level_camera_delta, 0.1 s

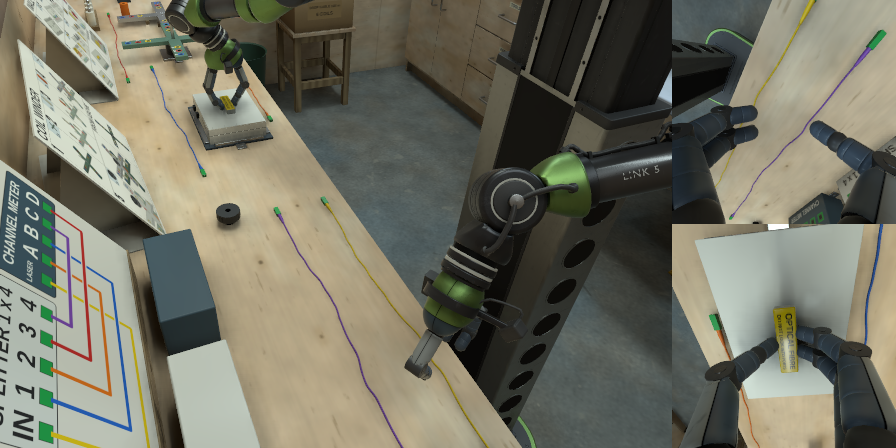R -249 594 1194, 1 100 -3, -92 0 -39, 17, tips 0 -14 145, 12 20 146, -12 20 146. L 157 564 410, 0 100 0, -66 0 -75, 52, tips 0 35 132, 12 -34 133, -12 -34 133. Base. Camera 657, 2 64 77, 100 -4 0

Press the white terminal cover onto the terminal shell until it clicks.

R501507499500500500485t500510496i500490497m500489497 L500500500
